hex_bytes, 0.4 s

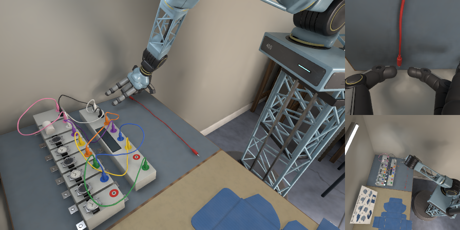R -166 581 902, -45 87 21, -64 -15 -75, 21, tips 0 -24 158, 30 125 157, 0 21 160, -30 125 157. Base. Camera 612, 6 61 79, 100 -9 0

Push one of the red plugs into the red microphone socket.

8377C685780F7FC817DCA800800800800800800800800800800800800800800800
